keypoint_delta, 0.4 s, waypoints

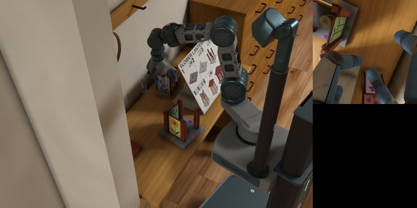R -51 1202 1360, 0 100 -1, -46 1 89, 17, tips 0 -18 158, 79 0 157, 0 18 158, -79 0 157. Base. Camera 2224, -4 70 72, 100 6 0

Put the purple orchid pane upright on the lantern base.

R473500585488500503512500501t500500500i500500500m500500500r499500500 B500500500
